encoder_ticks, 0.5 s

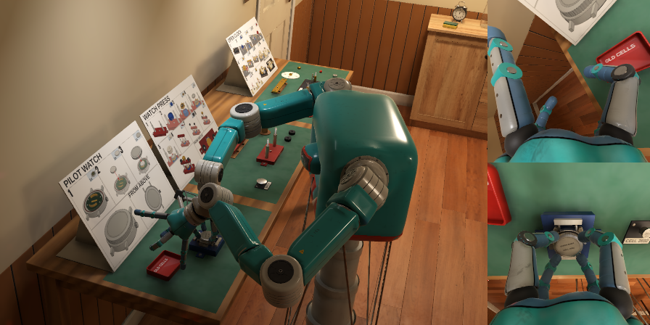R joints 83 3 -77 64 81 -83 -131, 430 84 48, -1 -1 -100, -89 -46 1, 42, tips 0 -28 122, 27 0 122, 0 27 122, -27 0 122. L joints 44 55 -40 117 -146 79 -48, 550 267 147, 71 -1 -71, -21 -96 -20, 59, tips 0 36 117, 95 0 110, 0 -36 117, -95 0 110. Torso joints 483. Base. Camera 331 1489 1108, 0 -87 -50, -100 -3 5
2990,2077,1170,2771,2964,1099,560,42,0,-28,122,27,0,122,0,27,122,-27,0,122,2547,2671,1590,3375,385,2944,1501,59,0,36,117,95,0,110,0,-36,117,-95,0,110,483,0,0,2048

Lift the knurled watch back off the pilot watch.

2987,2073,1167,2766,2962,1102,558,53,0,-33,124,33,0,123,0,33,123,-34,0,123,2547,2672,1589,3375,385,2944,1501,60,0,37,117,97,0,108,0,-37,117,-97,0,109,483,0,0,2048
